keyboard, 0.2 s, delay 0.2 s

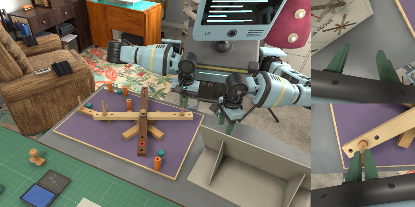R 132 654 820, -1 100 0, -97 -1 25, 7. L 292 668 689, 0 100 1, -23 -1 97, 51. Base. Camera 798, 1 62 78, 100 -1 0

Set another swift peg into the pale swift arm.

R> z18
